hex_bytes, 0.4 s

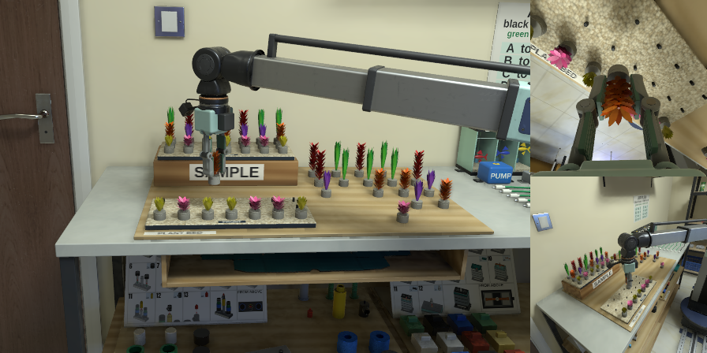R -104 319 1119, 1 100 0, 63 -1 78, 26. Base. Camera 445, 1 29 96, 100 -3 0

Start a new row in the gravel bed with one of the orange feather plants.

AEA55A823800800800CAB800800800
